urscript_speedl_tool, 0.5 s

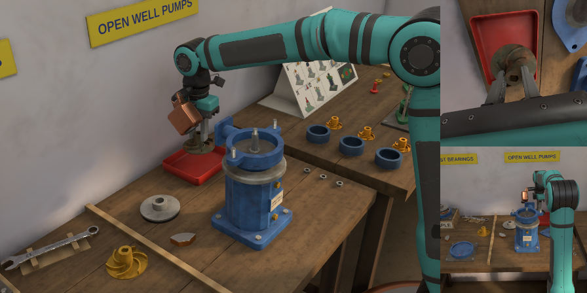R -65 627 1076, 0 100 0, 85 0 -52, 27. Camera 1480, 0 53 85, 100 1 0

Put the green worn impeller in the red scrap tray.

speedl(in_tool([0.001, -0.005, 0.030, 0.00, 0.00, 0.00]), a=5)
rq_move(215)
